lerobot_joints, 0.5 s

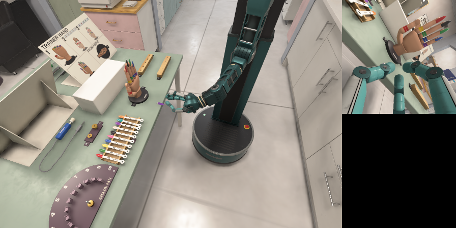R joints 14 -6 89 -61 -39 139, 399 -285 919, 4 -100 -9, -85 -8 52, 17, tips 0 -17 152, 14 8 152, -14 8 152. Torso joints 748. Base. Camera 917 9 1556, -54 -30 -79, -41 91 -7
{"j1.pos": 13.7, "j2.pos": -5.8, "j3.pos": 89.3, "j4.pos": -60.5, "j5.pos": -39.4, "j6.pos": 138.7, "grip.pos": 11, "thumb_x.pos": 0.0, "thumb_y.pos": -17.1, "thumb_z.pos": 152.3, "index_x.pos": 14.4, "index_y.pos": 8.3, "index_z.pos": 152.0, "middle_x.pos": -14.0, "middle_y.pos": 8.1, "middle_z.pos": 151.9, "t1.pos": 748.3, "forward.pos": 0.0, "left.pos": 0.0, "turn_left.pos": 0.0}

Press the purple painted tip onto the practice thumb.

{"j1.pos": 13.8, "j2.pos": -5.2, "j3.pos": 81.0, "j4.pos": -77.5, "j5.pos": -35.5, "j6.pos": 154.7, "grip.pos": 12, "thumb_x.pos": 0.0, "thumb_y.pos": -17.2, "thumb_z.pos": 152.7, "index_x.pos": 15.1, "index_y.pos": 8.2, "index_z.pos": 152.2, "middle_x.pos": -14.7, "middle_y.pos": 7.9, "middle_z.pos": 152.1, "t1.pos": 748.4, "forward.pos": 0.0, "left.pos": 0.0, "turn_left.pos": 0.0}
